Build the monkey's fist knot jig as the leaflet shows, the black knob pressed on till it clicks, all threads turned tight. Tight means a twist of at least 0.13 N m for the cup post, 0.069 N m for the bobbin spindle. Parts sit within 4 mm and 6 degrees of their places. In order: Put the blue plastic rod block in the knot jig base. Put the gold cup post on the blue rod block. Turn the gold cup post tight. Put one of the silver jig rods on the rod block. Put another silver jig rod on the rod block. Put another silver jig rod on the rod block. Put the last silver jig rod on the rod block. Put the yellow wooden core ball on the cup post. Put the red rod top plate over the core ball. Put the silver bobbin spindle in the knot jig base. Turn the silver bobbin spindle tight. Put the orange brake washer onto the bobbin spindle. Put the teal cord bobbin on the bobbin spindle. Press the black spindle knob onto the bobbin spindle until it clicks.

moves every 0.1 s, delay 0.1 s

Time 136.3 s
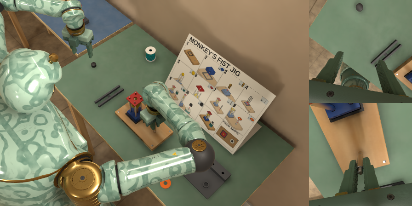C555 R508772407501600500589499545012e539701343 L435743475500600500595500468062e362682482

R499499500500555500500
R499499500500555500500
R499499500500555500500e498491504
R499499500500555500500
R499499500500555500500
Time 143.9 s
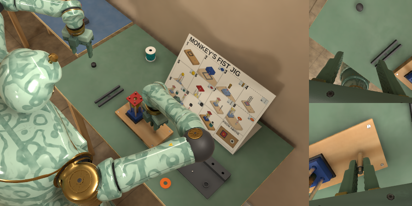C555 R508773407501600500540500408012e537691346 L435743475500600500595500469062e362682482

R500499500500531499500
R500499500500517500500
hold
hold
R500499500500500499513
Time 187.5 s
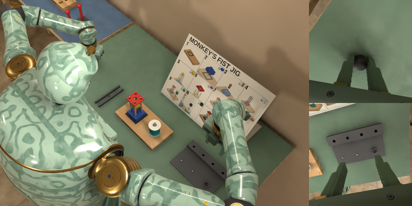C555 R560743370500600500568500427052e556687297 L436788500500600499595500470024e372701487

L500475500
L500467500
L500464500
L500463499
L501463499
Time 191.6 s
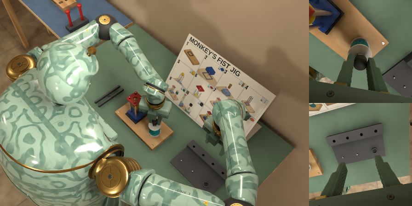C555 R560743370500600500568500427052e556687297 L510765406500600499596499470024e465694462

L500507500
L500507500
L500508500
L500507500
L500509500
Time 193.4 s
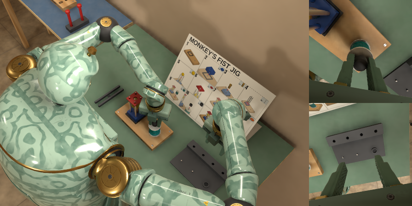C555 R560743370500600500568500427052e556687297 L510768406500600498596499470035e465695462

hold
L499496500
L499490500
L499481500
L498471501
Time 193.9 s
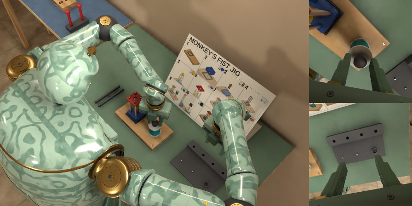C555 R560743370500600500568500427052e556687297 L510765406500600499596500470034e465692462

L494466507
L488466516e483481515
L482470526e477484521
L476476534e469485527
L471482540500501501500e463489530
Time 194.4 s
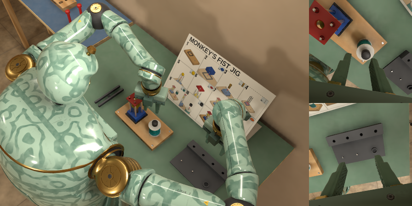C555 R560743370500600500568500427052e556687297 L504748414501600499595499470034e454682471

L470484542
L469486543
L468486543501500501500
L468486543
L469486544
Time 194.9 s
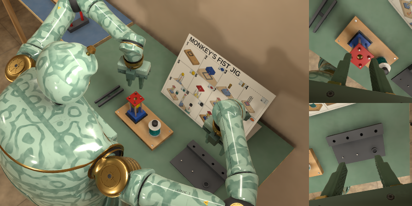C555 R560743370500600500568500427052e556687297 L488739437500600499595499469034e429678485

L469486544
L469486543501501501500
L471490540
L474496536
L481504526
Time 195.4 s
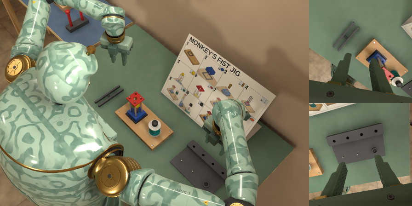C555 R560743370500600500568500427052e556687297 L472733459500600499595499468034e403677490

L490510514
L496511506
hold
hold
hold
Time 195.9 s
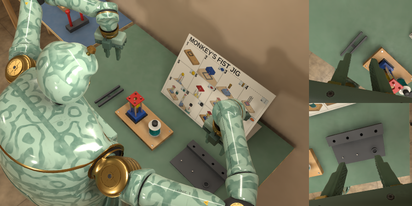C555 R560743370500600500568500427052e556687297 L468736465500600500595500468034e399679490

hold
hold
hold
hold
hold
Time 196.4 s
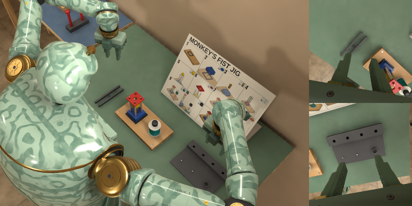C555 R560743370500600500568500427052e556687297 L468736465500600500595500468034e399679490

hold
hold
hold
hold
hold
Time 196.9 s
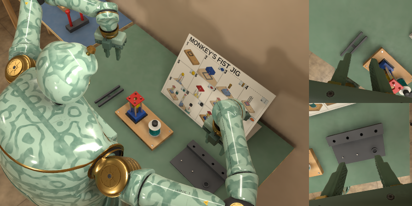C555 R560743370500600500568500427052e556687297 L468736465500600500595500468034e399679490

done
